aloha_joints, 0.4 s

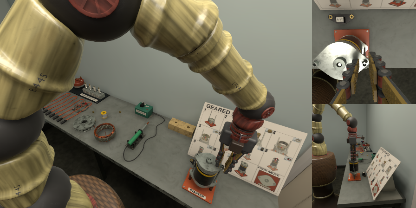R joints 41 7 29 93 0 51 135, 443 -355 208, 0 1 -100, 6 -100 -1, 19. Torso joints 205. Base. Camera 40 -297 710, 69 41 -60, 52 -85 2
[0.714, 0.129, 0.500, 1.619, 0.005, 0.897, 2.364, 0.14, 0.205, 0.000, 0.000, 0.000]

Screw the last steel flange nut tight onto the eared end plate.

[0.714, 0.125, 0.503, 1.622, 0.002, 0.893, 1.454, 0.14, 0.205, 0.000, 0.000, 0.000]
